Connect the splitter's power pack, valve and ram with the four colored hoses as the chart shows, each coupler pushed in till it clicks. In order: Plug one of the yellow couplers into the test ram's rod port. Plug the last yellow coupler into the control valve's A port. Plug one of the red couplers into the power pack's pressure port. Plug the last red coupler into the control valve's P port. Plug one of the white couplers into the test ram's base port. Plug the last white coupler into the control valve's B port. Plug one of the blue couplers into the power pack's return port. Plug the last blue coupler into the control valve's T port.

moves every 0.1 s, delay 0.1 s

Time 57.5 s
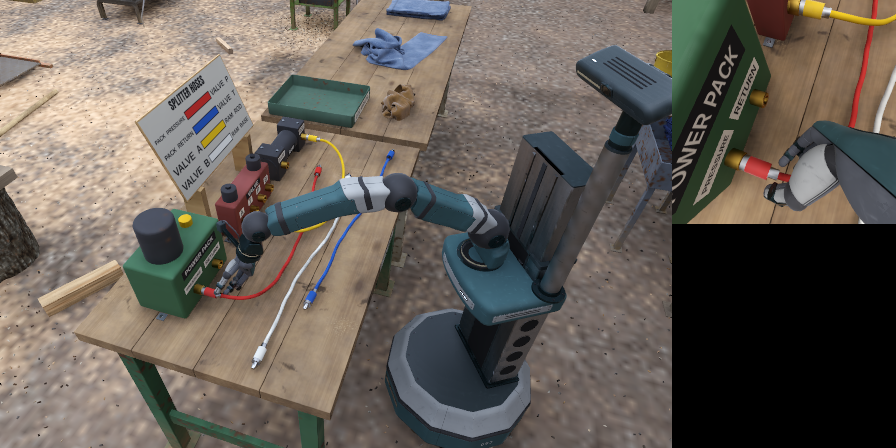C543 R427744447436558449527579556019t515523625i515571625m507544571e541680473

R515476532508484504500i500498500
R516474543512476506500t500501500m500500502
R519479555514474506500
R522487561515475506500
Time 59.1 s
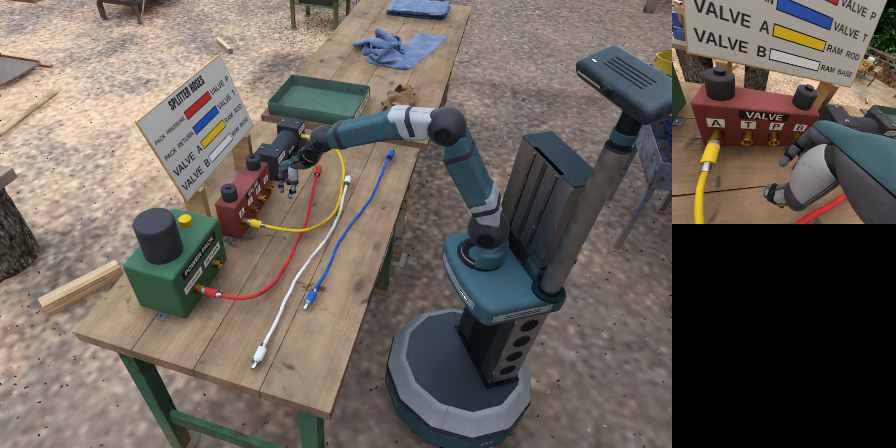C543 R463733539483594471435512575017t515524624i515570625m506543574e571653502

R524500563521483494500
R524502563522482494500
R524508561523480492500
R523515558524478491500
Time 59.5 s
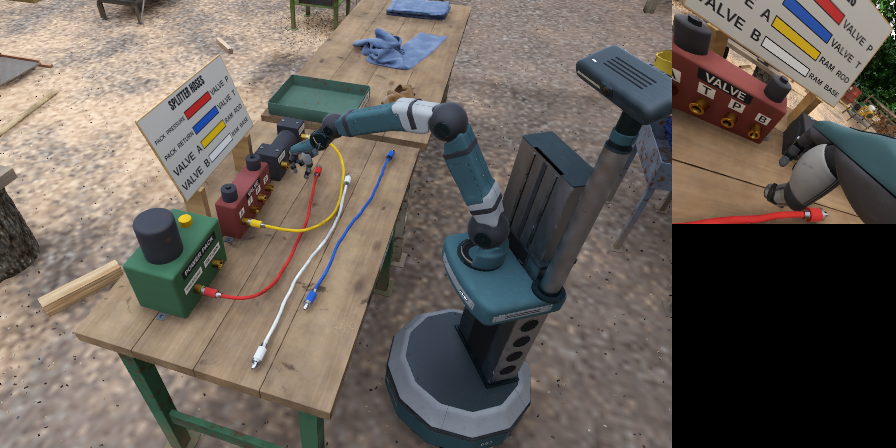C543 R475734569497600501416497554017t515524624i515570625m506543574e573654511

R521523551524477490500
R518527543523478489500
R514526532519481491500
R510522523515485493500
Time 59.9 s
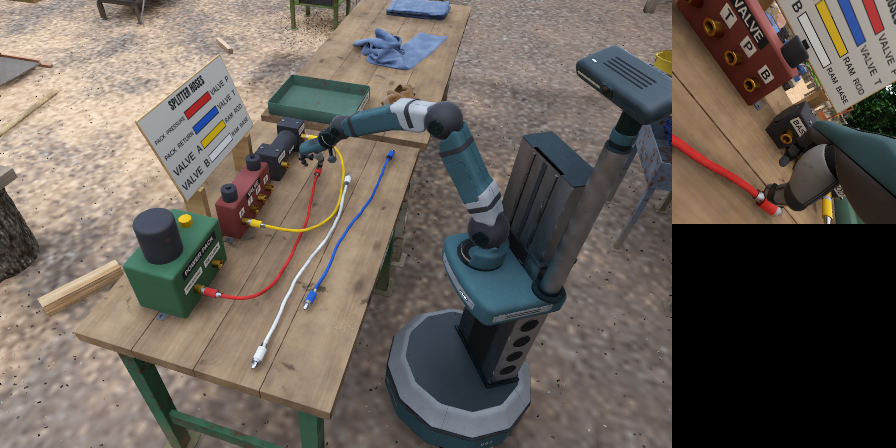C543 R482744588506594533403497525017t515524624i515570625m506543574e572658517

R506514513510491495500
R503508507505495497500
R502503503502498499500
R501501501
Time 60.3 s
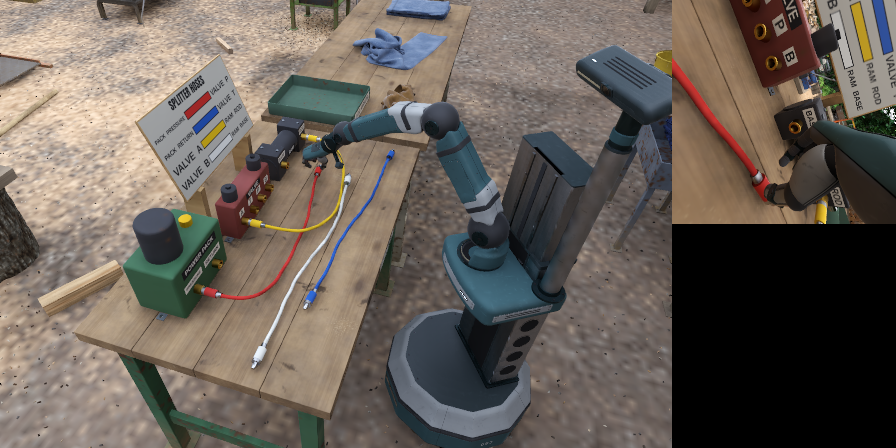C543 R484748592507590542401500516017t515524624i515570625m506543574e571659519

hold
hold
R500506500t500505500i500495500
R500513500
R500518500t500505500i500495500
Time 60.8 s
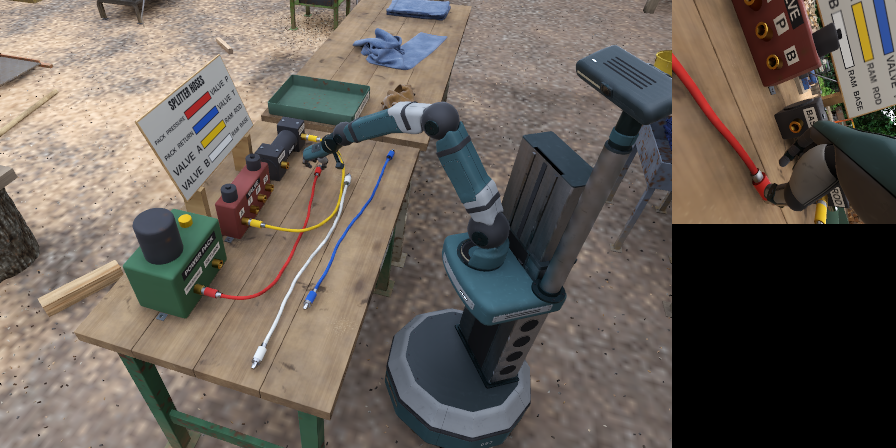C543 R484749592507590542401500516016t515525624i515569625m506543574e571659519

R500518500t500505500i501495500
R501517500i501495500
R500514500t500504500i501495500
R500508500t500504500i500495500
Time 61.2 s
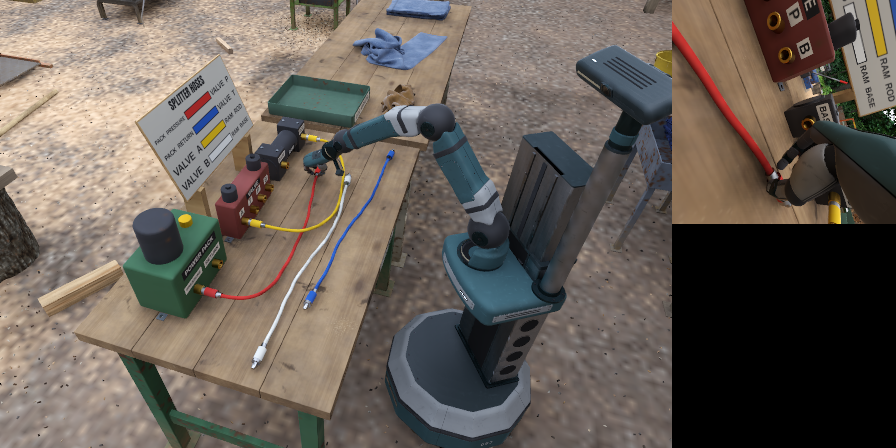C543 R484756592507590542401500516007t515531624i516563625m506543574e568661521

Rt500505500i500495500
Rt500505498i500495498
Rt502517493i503483493m500500497
Rt503528488i505473487
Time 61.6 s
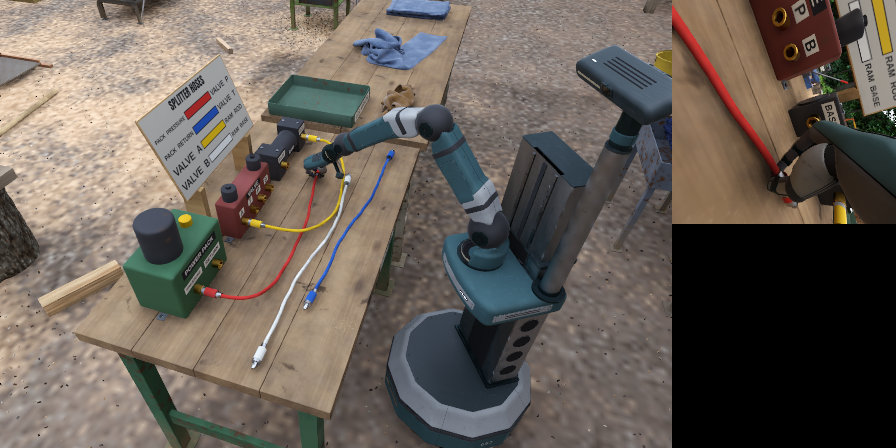C543 R484758592507590542401500516003t515534625i516560626m506543574e568662522

Rt504531486i506471486m500500497
Ri505471485m500500497
Rm500500497
Rm500500497
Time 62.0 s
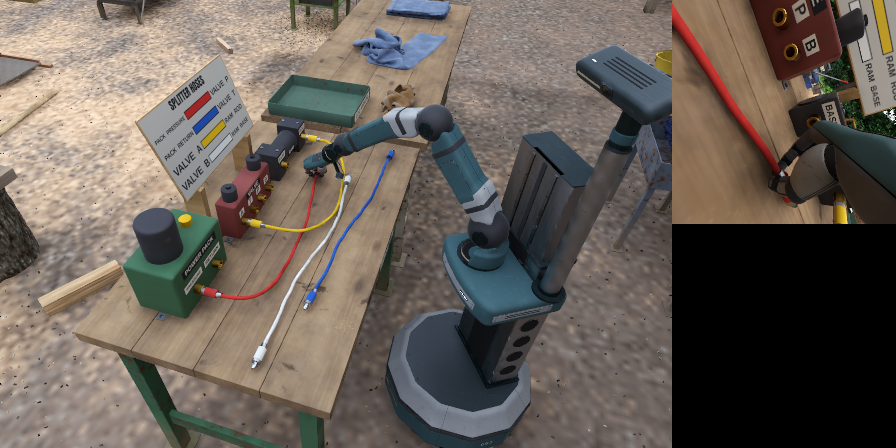C543 R484758592507590542401500516001t515536624i516559625m506544570e568662522

Ri505470485m500500497
hold
Rt503530486m500500497
hold
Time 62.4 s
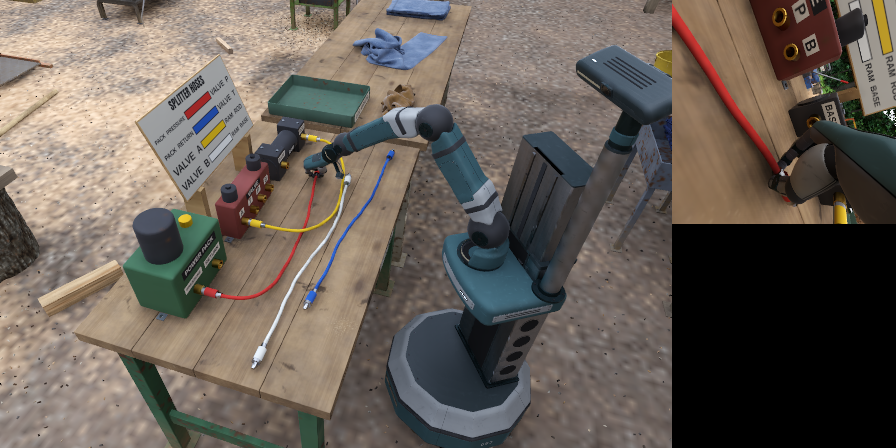C543 R484758592507590542401500516000t516536624i517559625m506544567e568662522

Rm500500497
R500498500
R500491500
R500482498501498499500m500501498
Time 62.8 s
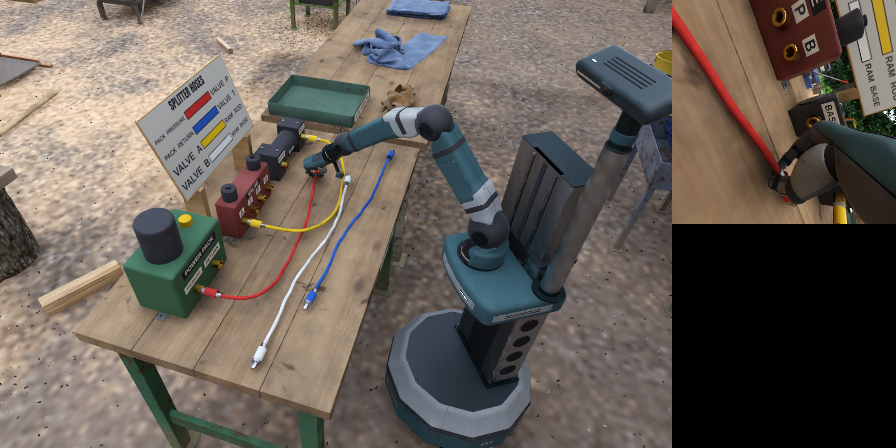C543 R484758592507590542401500516000t515536624i516559625m506544564e568662521

R498474491503493495500
R496472483505486491500
R494478472507479486500
R492486464508474484500
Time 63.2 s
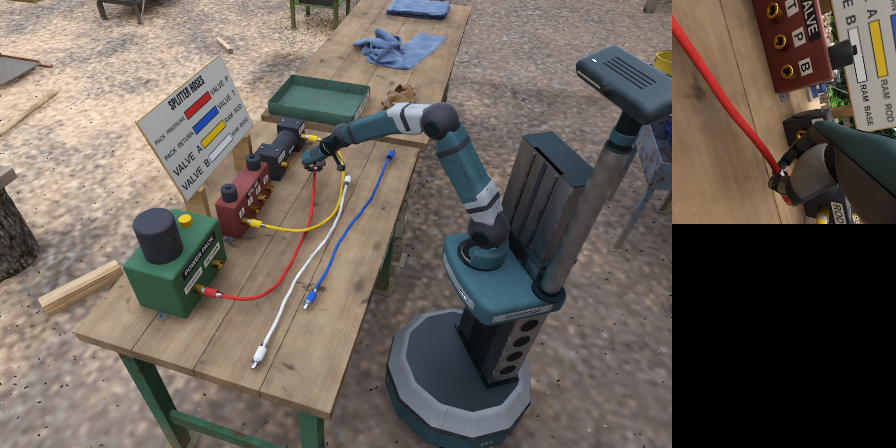C543 R483747585509586550401511498001t515536624i516559625m506545562e571658516

R490493458508471483500
R490497454508469483500
R490499453508469484500
R490500452508468485500
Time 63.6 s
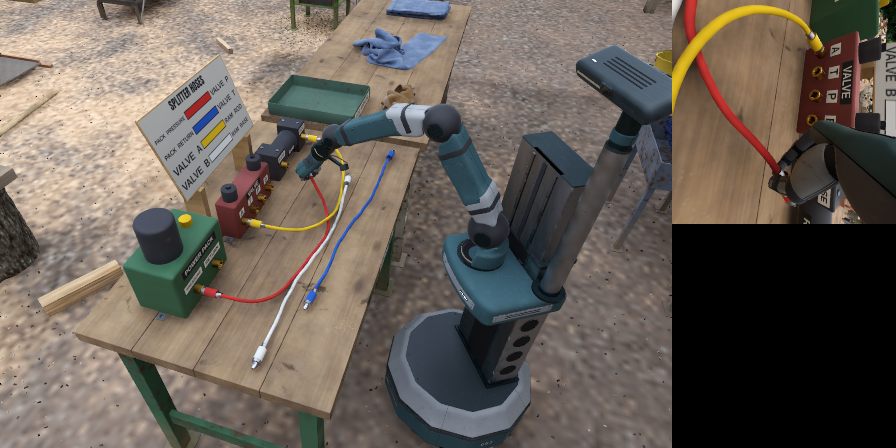C543 R479745568504578563416536460001t515536624i516559625m506545562e570656510

R491501451508468486500
R491501451508468487500
R491501451507468488500
R490502454506469488500
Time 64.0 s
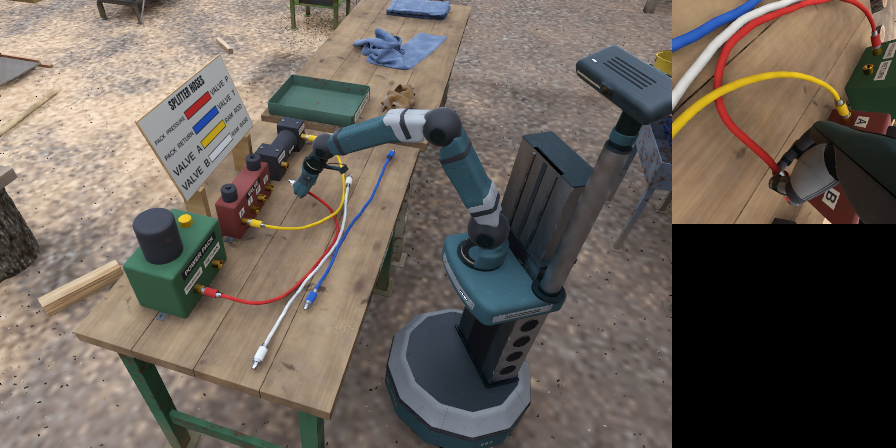C543 R474745549487571569450556434001t515536624i516559625m506545562e568655503

R485504464505474490500
R480506476504481493500
R480506489502489497500
R483505497501495499500
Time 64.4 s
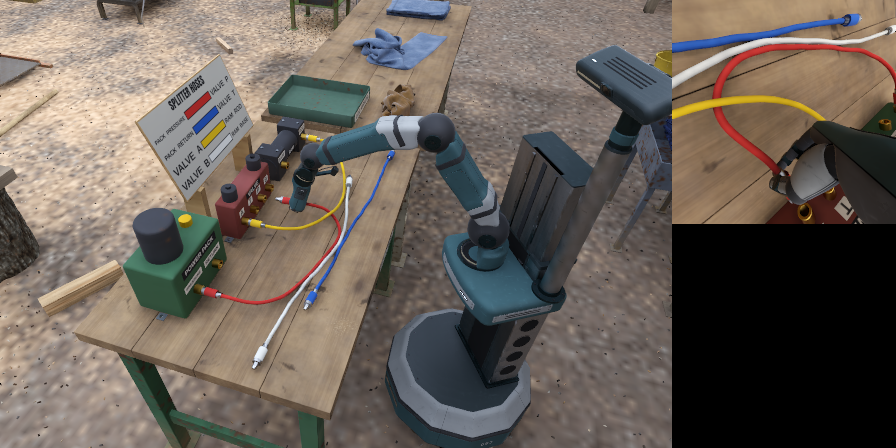C543 R468746538475569568476564427001t514536624i516559625m506545562e564657501

R490503500
hold
hold
hold
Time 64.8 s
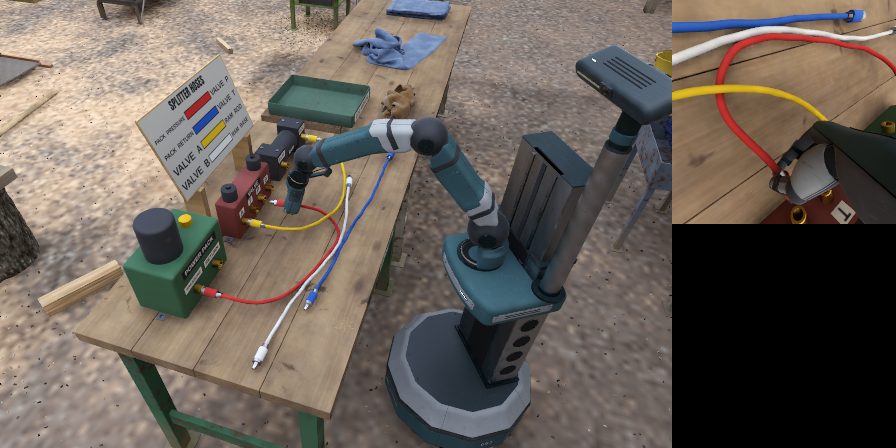C543 R464747538473568568478564426001t514536624i516559625m506545562e560660501

R495499505
R490499510
R488500510
R490500506500500500500
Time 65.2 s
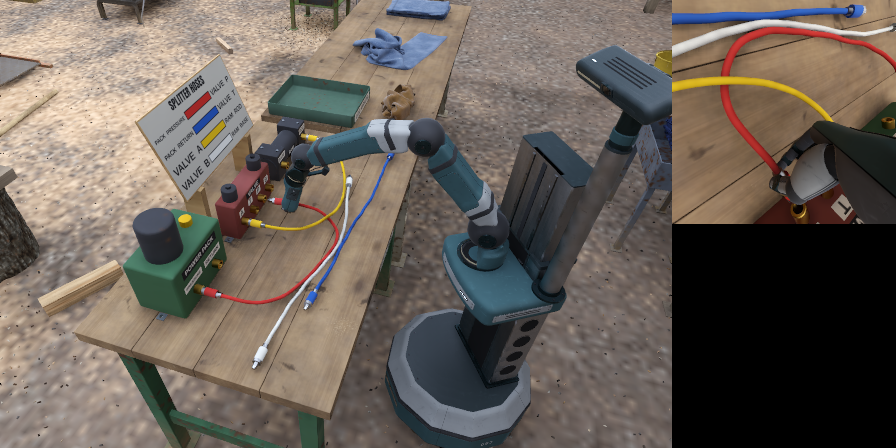C543 R461747541473568568478564427001t514536624i516559625m506545562e559661502

R492499503
R493499501500502501500
R493500499498506502500
R492501497497508503500
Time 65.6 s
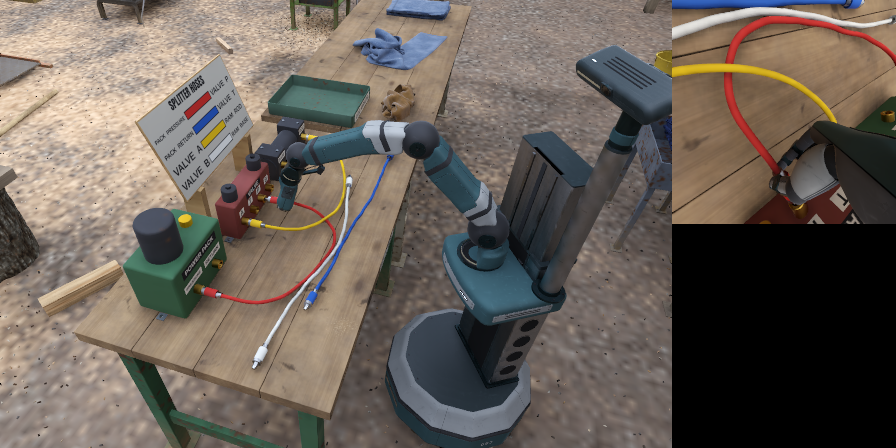C543 R458747541475569568475563427001t514536624i516559625m506545562e555664503

R490500499498506503500
R489499502
R489499504
R488498505
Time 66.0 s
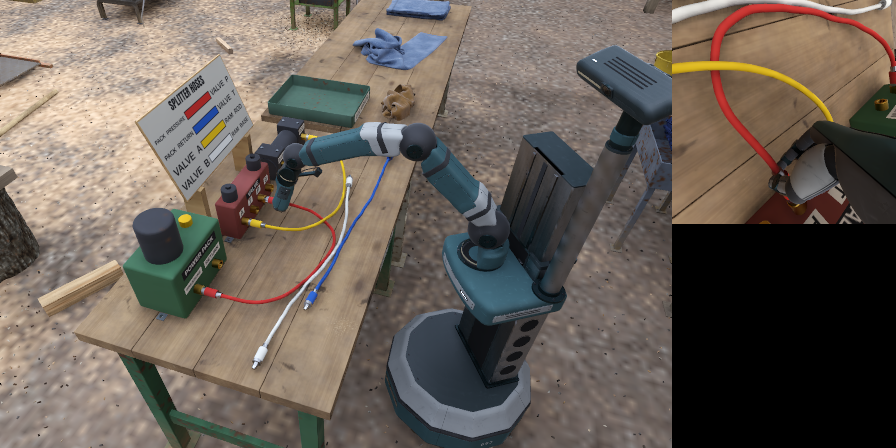C543 R456748541478570568470561427001t516536624i517559625m506545562e554666503

R486498506
R484498507
hold
R488499506
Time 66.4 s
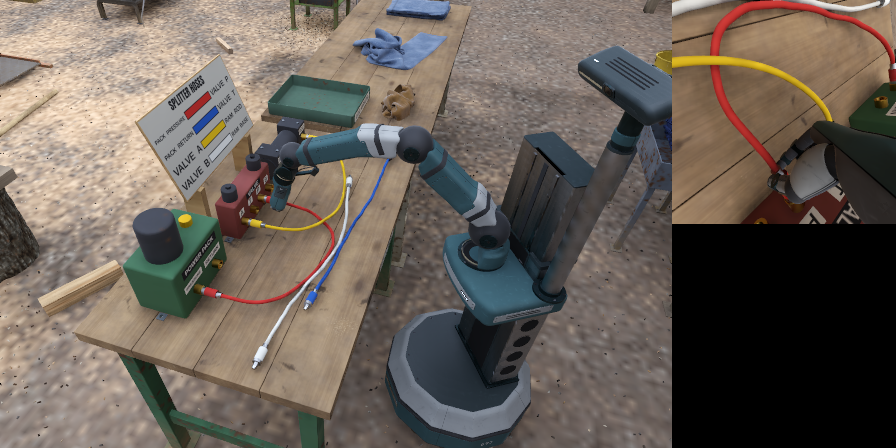C543 R454747542479570568470561427001t517536624i518559625m506545562e552668504

hold
hold
R493500504
R498500501
R501500500
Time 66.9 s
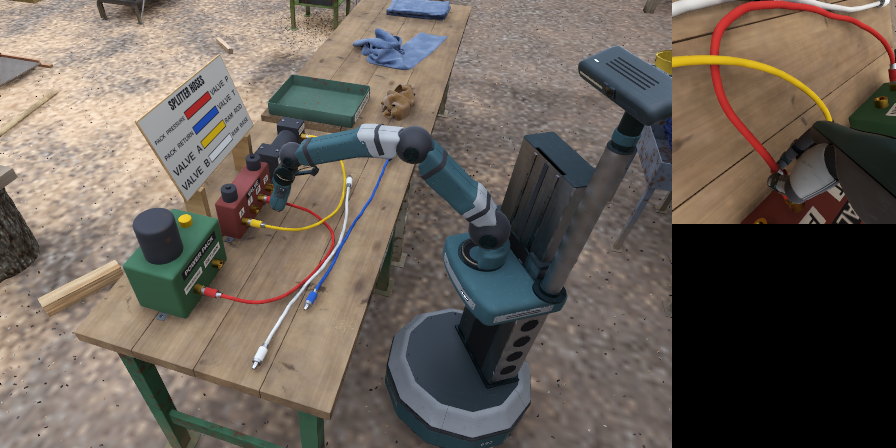C543 R454748542478570568470561427001t517536624i518559625m506545562e552667504

R504501498
hold
R502500499
hold
